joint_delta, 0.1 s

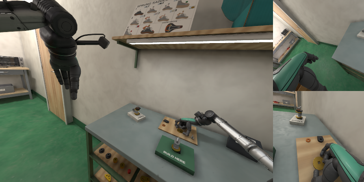R joints -9 71 34 70 102 -67 -16, 453 -619 867, 8 39 -92, 98 -19 1, 30, tips 16 16 107, 16 78 108, 6 44 74, -9 40 66, -22 40 59. L joints 125 13 -76 76 75 -97 61, 563 -28 1164, 0 0 -100, -100 0 0, 96, tips 15 12 123, 21 -106 124, 4 -106 125, -13 -107 122, -28 -104 102. Torso joints 187. Base. Camera 172 -48 1280, 81 -52 -27, -51 -85 10

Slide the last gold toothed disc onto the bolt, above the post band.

R500499499499500501499493t500505500i500495500m500500499r500500500l500500500 L500499500499500500500500 B500500500
